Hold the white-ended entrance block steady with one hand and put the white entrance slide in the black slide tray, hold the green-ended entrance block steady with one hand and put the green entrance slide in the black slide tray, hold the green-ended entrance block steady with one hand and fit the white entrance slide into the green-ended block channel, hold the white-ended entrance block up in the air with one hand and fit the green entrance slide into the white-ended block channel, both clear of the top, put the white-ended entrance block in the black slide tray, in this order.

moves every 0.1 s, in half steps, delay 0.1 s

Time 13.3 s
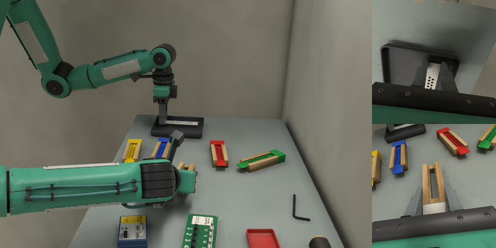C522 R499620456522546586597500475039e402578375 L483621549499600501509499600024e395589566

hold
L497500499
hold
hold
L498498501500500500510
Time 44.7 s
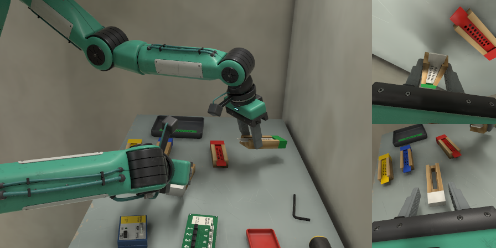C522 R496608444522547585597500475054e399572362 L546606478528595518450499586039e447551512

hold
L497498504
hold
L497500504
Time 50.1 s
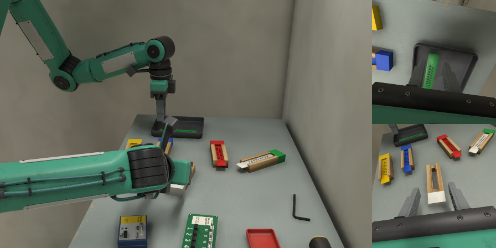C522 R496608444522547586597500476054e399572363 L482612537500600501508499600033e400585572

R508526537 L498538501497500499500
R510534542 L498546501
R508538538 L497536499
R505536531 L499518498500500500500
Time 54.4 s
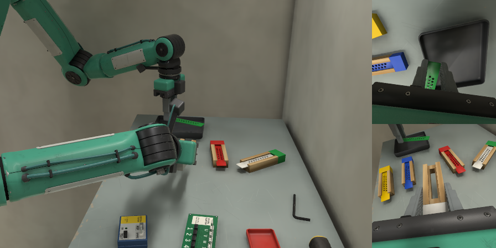C522 R499603456522547586597500476039e404573368 L490609529500600500552500585024e410580573

L546480458499578498500
L546482458499578498500
L544480459499578498500
R498498501 L546480458499578498500
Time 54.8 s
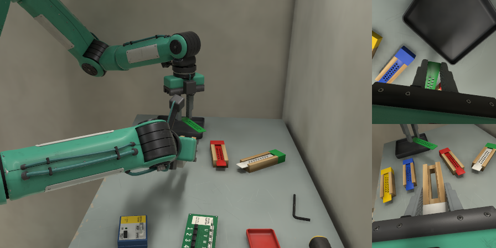C522 R499601456521547586597500476039e404573367 L501606520500600500592500540024e425572573

L543482458500576500500
L537482458500568500500
L528484459499556498500
L513488460499534498500
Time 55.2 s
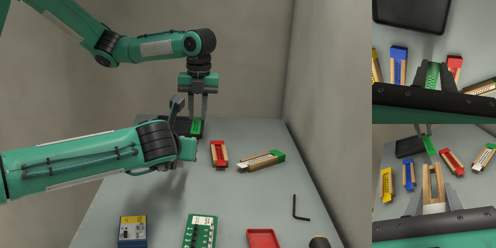C522 R499601456521547586597500476039e404573368 L511602511499600500599501487024e437563568

L499492462499514498500
L493496472
L494498483500500500500
hold
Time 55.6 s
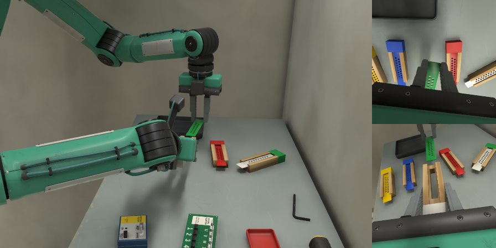C522 R499601456521547586597500476039e404573367 L511601504500600500597500476024e441561564

L497498499
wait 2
L497498499
L495498496
L494498492
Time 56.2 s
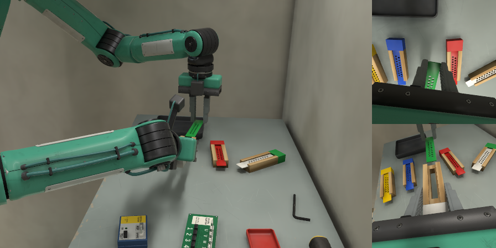C522 R499601456521547586597500476039e404573367 L511601503500600500597500476024e441561563

L495498489
L495496489
L495496491
L496498493
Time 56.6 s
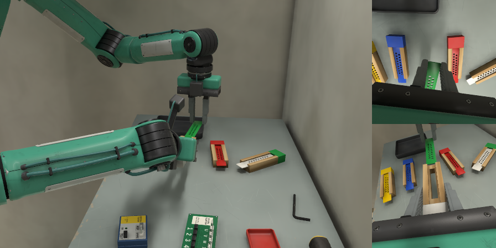C522 R499601456521547586597500476039e404573367 L510601501500600500597500476024e441561562

L496500493
L495498496
L496498497
hold
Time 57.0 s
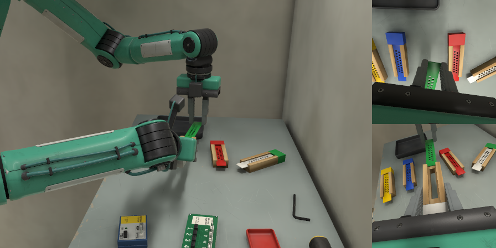C522 R499601456521547586597500476039e404573368 L510601499500600500597500476024e441561561

hold
hold
L496498493
L494498485
L491498473500502500500
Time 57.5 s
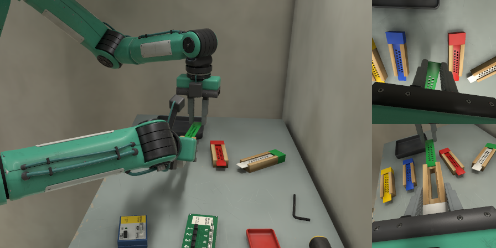C522 R499601456521547586597500476039e404573367 L510601498500600500597500476024e441562560

L488498463
L487498457
L485498454
L486498451
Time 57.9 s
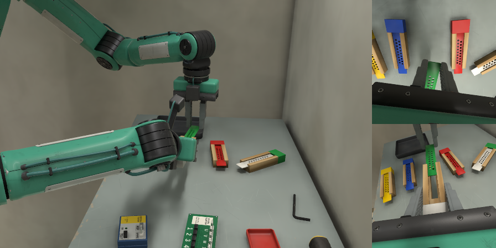C522 R499601456521547586597500476039e404573367 L508601491500600500597500475024e442562555

L486498451
L487498457
L488498463
L491498473
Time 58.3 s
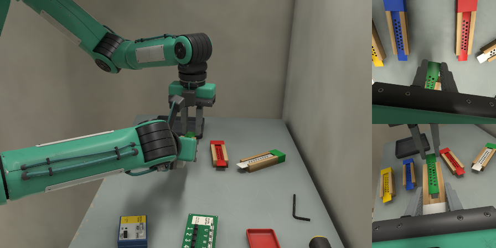C522 R499601456521547586597500476039e404573368 L505601480500600500597500475024e443562548

L493498486
L495498494
L496498497
hold
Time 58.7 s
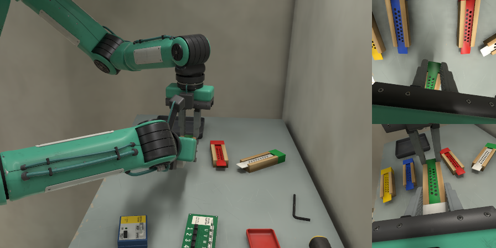C522 R499601456521547586597500476039e404573367 L504601476500600500597500475024e443562545

L497498499
hold
hold
L497498499500500500530
hold
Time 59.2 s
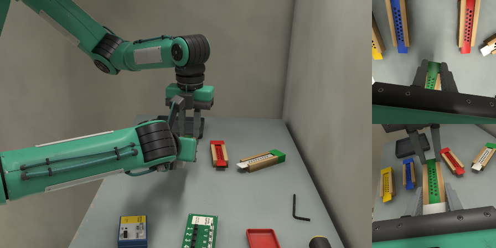C522 R499601455521547586597500476039e404573367 L504601475500600500597500475026e443562545

hold
hold
L497500499
L495502491
L491506478
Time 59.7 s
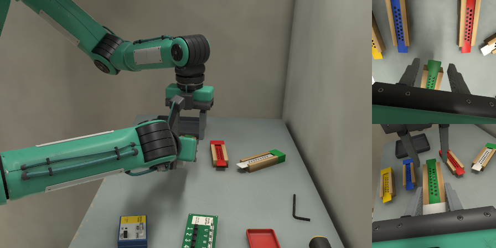C522 R499601456521547586597500476039e404573368 L504601475500600500597500475054e443562544

L489508465
L490506467
L494500479
L495498491
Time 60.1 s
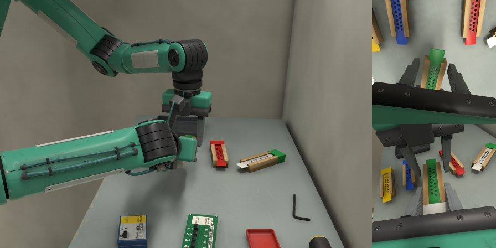C522 R499601456521547586597500476039e404573368 L502603468500600500597500475054e443563539

hold
hold
L497498504500500500460
L497498504500500500460
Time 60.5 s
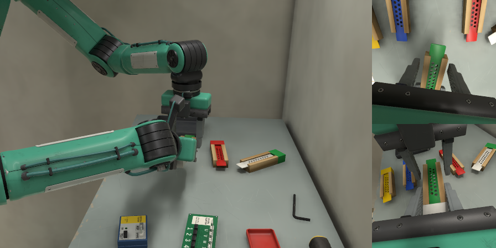C522 R499601456521547586597500476039e404573368 L502603467500600500597500475054e443563538

L498498501500500500460
L498498501500500500490
L498498501500500500490
L496498502500500500490
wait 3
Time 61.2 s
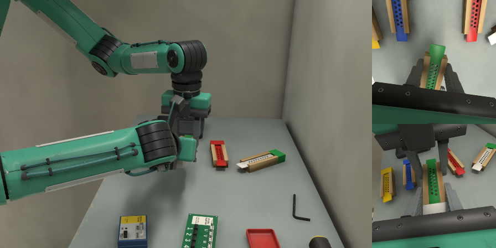C522 R499601456521546586597500476039e404573367 L502603467500600500597500475039e443563538

hold
R499498503500502500515
hold
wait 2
R495486496
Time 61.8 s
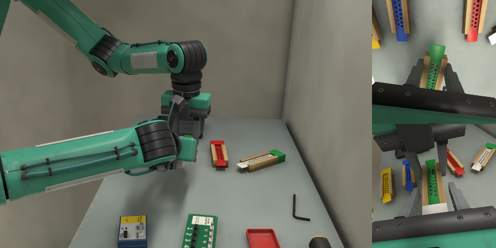C522 R499601456522546586597500475054e404573368 L502603467500600500597500475039e443563538

R493466486
R489454465e497476463 L498498510500492500500
R482454439e486472451 L494496523503480501500
R480460427 L491494543505460502500
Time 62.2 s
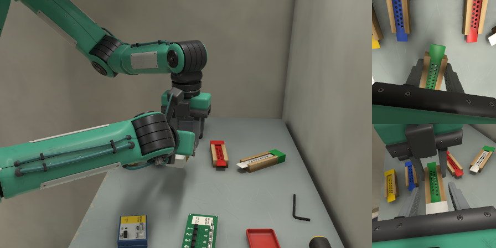C522 R498596452522547586597500475054e403570363 L502603468500600501597500477039e443563539

R479468428 L486494565509438504500
R481476442 L484496582510426506500
R488484463 L483498585508422507500
R493492481 L483502585505420506500e480516549
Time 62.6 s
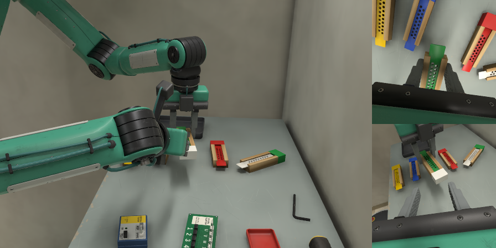C522 R494589436522546586597500475054e397565352 L499602481496600505598503520039e439567544

L483506585502420504500e491498579
R498498501 L483506585499422503500e494484598
L483506585497422504500e491478601
L482508583497420504500e489472602
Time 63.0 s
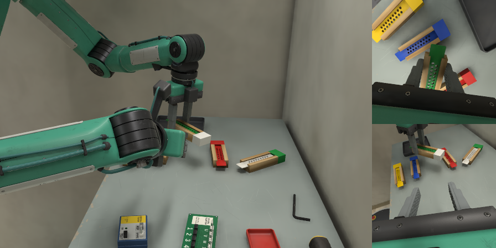C522 R494588433522546586597500475054e396564351 L496603499490599503568505573039e435568560

R498498501 L482508583500420504500e483474594
L482508583502420504500e468492573
L482508583502420504500
L483508581505422504500
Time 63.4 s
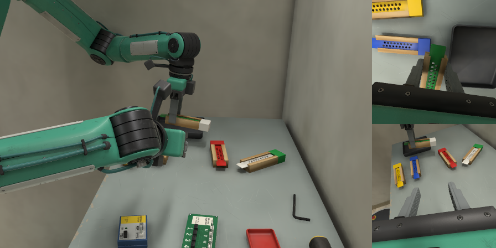C522 R494588434522546586597500475054e396564351 L492606518488599496514505599039e429564581

L499498503500498500500
L498496505
L498498501
hold
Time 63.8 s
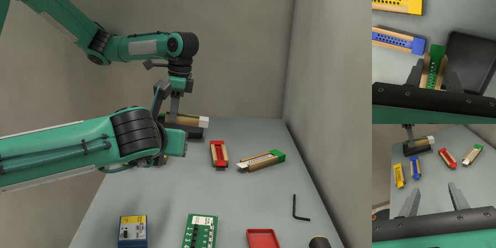C522 R494588434522546586597500475054e396564351 L492605520488599495505506600039e428564582

hold
L499498503500488500500
L501498502500472500500
L501498502500454500500
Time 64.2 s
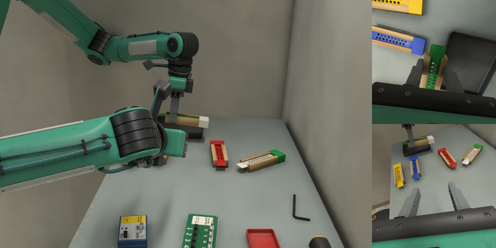C522 R494588434522546586597500475054e396564351 L492606520488599495501505600039e428565582

R498498501 L503498501500436500500
L504500503501428502500
L506500508501426502500
L507500514500426500500
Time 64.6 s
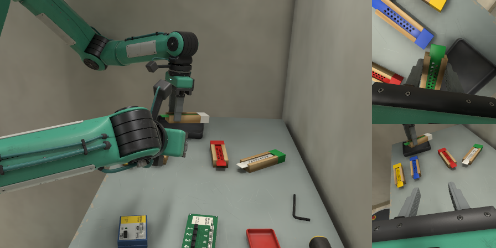C522 R494588434522546586597500475054e396564351 L493606520490599490458505590039e424569579

L509500518500426500500
L510500520501426502500
L511502521501426502500
L512502523501426502500e485516488
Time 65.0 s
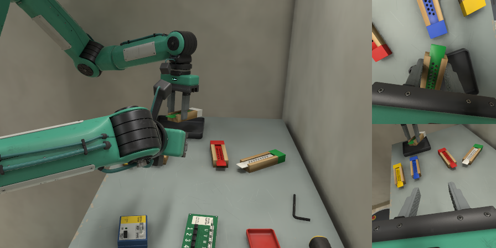C522 R494588434522546586597500475054e396564351 L495606524496599487415503553039e419574576

L513502525500426500500e486514487
L513502525500426500500e485516480
L511502526499426503500e485518476
L511502526499426503500e488516472
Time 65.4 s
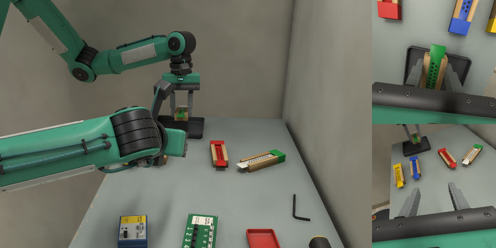C522 R494588434522546586597500475054e396564351 L498607529502599486400502498039e415578573

L513502525500426500500e488516472
L511500521500430500500e492514471
L508500520498436501500e494512471
L506500515500452500500
